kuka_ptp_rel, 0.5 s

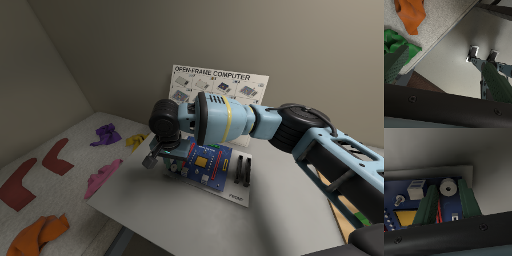R joints 117 12 -86 95 86 -94 -75, 477 5 48, 0 0 -100, 39 92 0, 30. L joints 126 94 -85 124 -85 98 -150, 358 460 103, -1 0 -100, 0 -100 0, 110. Torso joints 333. Base. Camera 221 -14 441, 74 -13 -66, -17 -99 0

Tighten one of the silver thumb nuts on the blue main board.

R: PTP_REL {A1 0.40, A2 -0.04, A3 -0.68, A4 -0.24, A5 0.48, A6 0.58, A7 -34.40}
L: PTP_REL {A1 -0.14, A2 0.01, A3 -0.15, A4 0.02, A5 -0.12, A6 -0.19, A7 -0.01}
SET_torso({t1 1.2})
